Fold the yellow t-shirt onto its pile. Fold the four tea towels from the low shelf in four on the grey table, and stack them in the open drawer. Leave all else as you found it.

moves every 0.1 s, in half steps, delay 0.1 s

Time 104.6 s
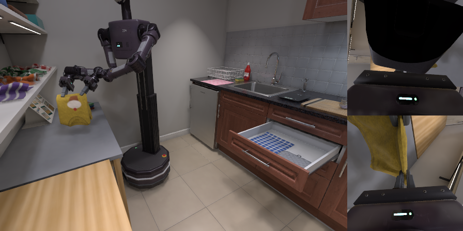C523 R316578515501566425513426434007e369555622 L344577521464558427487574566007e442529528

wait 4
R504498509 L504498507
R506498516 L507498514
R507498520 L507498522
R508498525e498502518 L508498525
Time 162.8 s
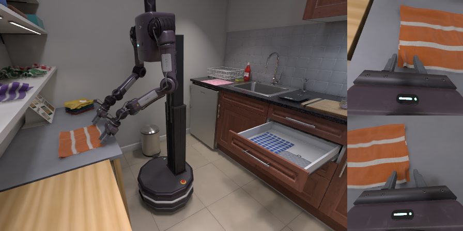C523 R341639543441570461449504586045e426552620 L382639475438571466449497586045e493555491

R502458500e498492524 L502460500
R502442500 L502444500
R502436500 L502436500
R502450500 L502450499
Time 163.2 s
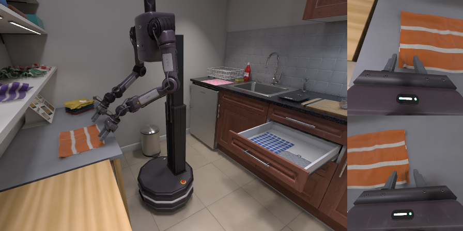C523 R341632544441570461449504586045e427551625 L382632476438571466449496586045e497555490

R502476499 L500476500
hold
hold
hold
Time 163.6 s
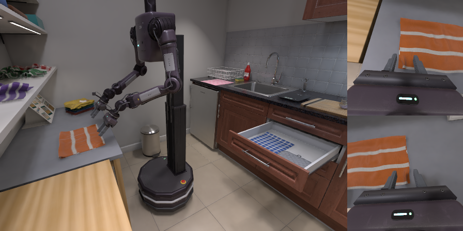C523 R341625543441571461449504586045e427550628 L382626476438571466449497586045e499555489

hold
R501496496500504498500 L501494504500504500500
R496492491501510496500 L499490510500510498500
R492486482504518493500 L494488517500518498500
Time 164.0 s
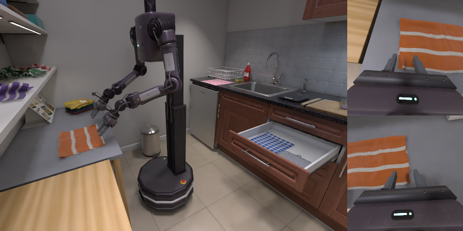C523 R341625543441571462450504586045e428550627 L382625476438571467450497586045e499554489

R492482475504524491500 L490484522500524498500
R489478470503528488500 L487478526500528498500
R487478470503530486500 L486476530501532496500
R487476470505532487500 L488474532501534496500
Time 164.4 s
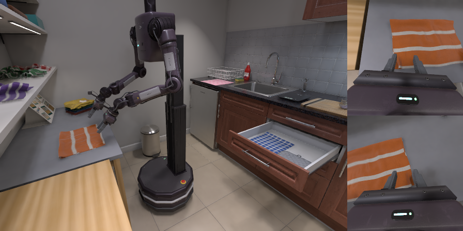C523 R338622538440576474466505594045e427553618 L379622481434572478465497594045e501554485

R489476468505534487500 L487474534501534496500
R489474468503534486500 L487476534501532496500
R489474468503532486500 L488476532503532497500
R489476468504532484500 L488474532503534497500
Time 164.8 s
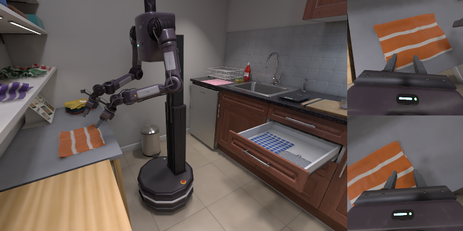C523 R335617531444583492491504600045e421555603 L376616488433574495490497599045e500552480

R489476468504532484500 L490474532501534496500
R489474468505532487500 L489474534501532496500
R491474469505532487500 L492476533501532496500
R493476471503530488500 L493478529501530496500
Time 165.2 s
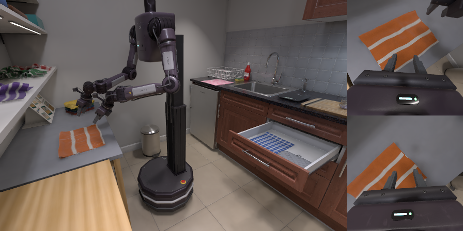C523 R333612523454588507516500599045e411551588 L373611495436576513516496599045e496552477

R494480476502526490500 L493480527501526496500
R496484483502518492500 L495484521500520498500
R499488489501512494500 L498488516500514498500
R500492498501506496500
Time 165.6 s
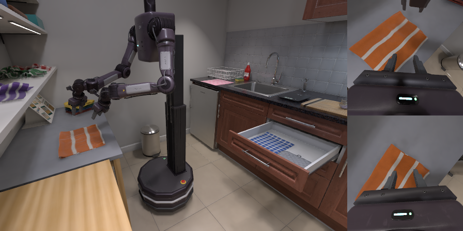C523 R331608517463591518535496594045e404545575 L371607500442578525535495594045e489552474

L501498504500502500500
hold
hold
hold
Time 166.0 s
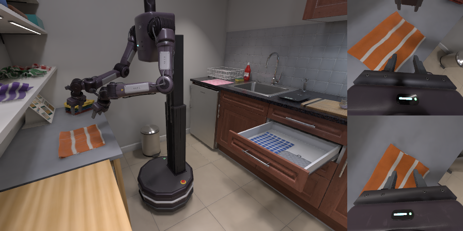C523 R331607517466592519537495593045e403544573 L371606501443578527538495592045e488552474

hold
L500498502
R500498502 L500498502
hold
R501498502
hold
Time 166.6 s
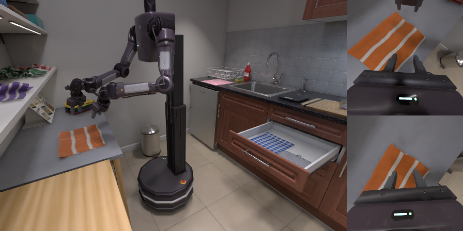C523 R331607517466592519537495593045e403544573 L371606501443578527538495593045e488552474

hold
B500499502
B501494509
B503488519
B505482529
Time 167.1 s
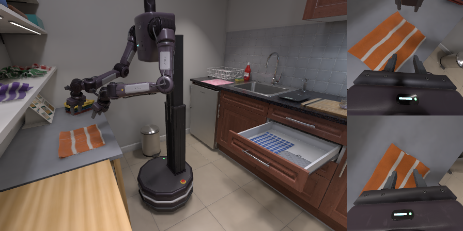C523 R331607515465592519535495593045e402544573 L371606500443578526536495593045e488552475

L497500505 B507476537
B508470546
B510465554
B512462560
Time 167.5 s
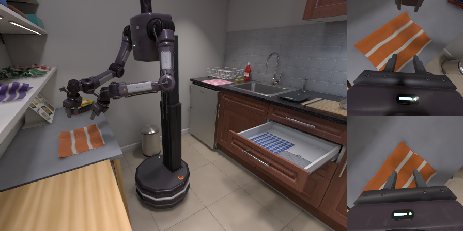C523 R328607506463592514523495597045e393544572 L370606496440578519524495597045e489552484

B513459566
B513456571
B514453574
B515452576
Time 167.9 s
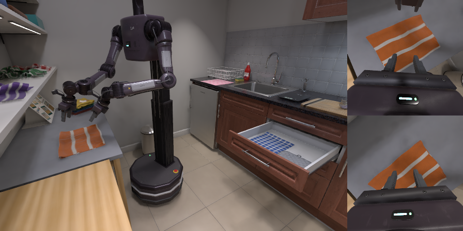C523 R328607489461592506502495600045e378544567 L371606488437578506503495600045e490552502

B516451578
B516451578
B515452577
B514454574
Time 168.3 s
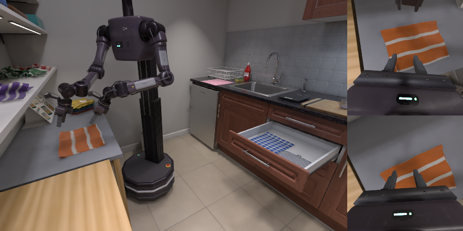C523 R331607470461592496478495597045e361544559 L373606480438578491479495598045e486552521

B514456570
B513458566
B511462560
B509467553
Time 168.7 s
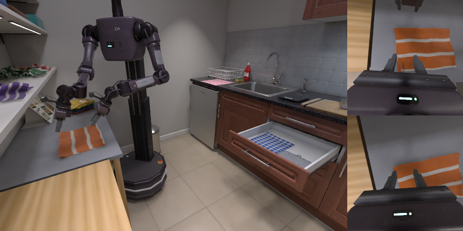C523 R338607455463592488458495591045e348544547 L377606473441578477458495591045e478552538

B508472545
B507477537
B505483528
B503489518
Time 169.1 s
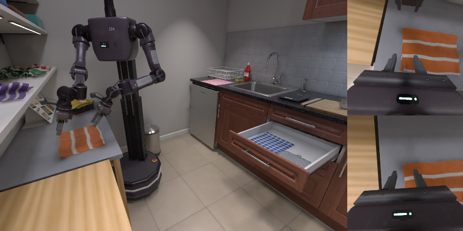C523 R344607446465592483446495584045e341544538 L380606469445578470447495584045e471552548

B501494508
hold
hold
hold
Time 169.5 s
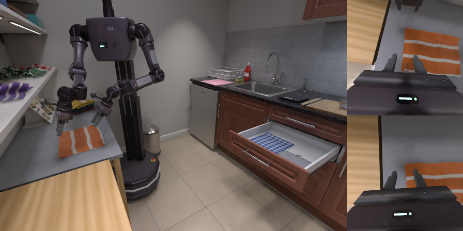C523 R345607445465592482444495583045e340544536 L381606469446578469445495583045e469552551

hold
hold
hold
hold
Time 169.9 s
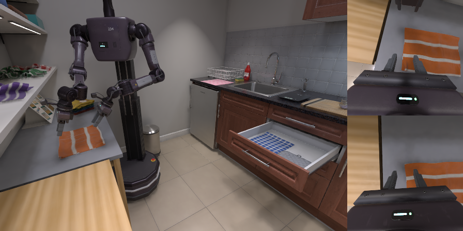C523 R346607445465592482444495583045e340544536 L381606469445578469445495583045e469552550

hold
hold
R500504502 L500504502
R500516502e503516497 L500516502e497518495
R500532502e501534496 L500532502e497536495
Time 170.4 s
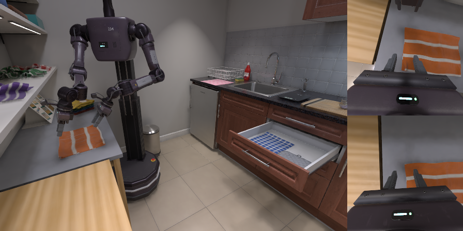C523 R346608445465592482444495583045e340544536 L381607469445578469445495583045e469552550

R499544504e505542497 L500544502e497544497
R500550502e509540498 L500552502e497542497
R500546502e507538498 L500546502e497540497
R499540504e505538497 L500540502e497540495
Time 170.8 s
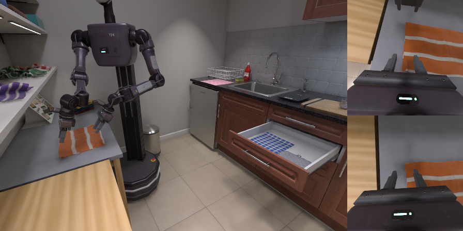C523 R346619445465592482444495583045e341552536 L381618469446578469445495583045e469560550

R499536504e503538497 L500538502e497540495
R499536504e501538496 L500538502e497540495
R498536501e501538496 L500536502e497540497
R498534501e501538496 L500534502e497540497
